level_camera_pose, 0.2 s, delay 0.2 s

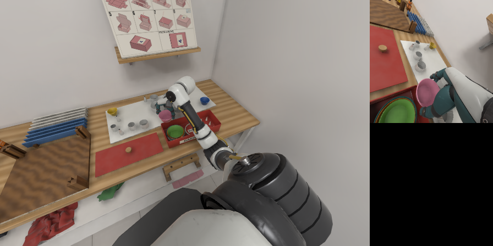R -96 477 486, 0 100 1, -90 0 44, 78, tips 15 2 125, 23 97 127, 6 93 125, -10 41 58, -22 41 53. Base. Camera 608, 1 75 66, 100 -2 0
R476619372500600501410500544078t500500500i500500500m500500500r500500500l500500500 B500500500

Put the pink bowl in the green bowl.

R487623360500600500411500545063t500505501i500503499m500495500r500501499
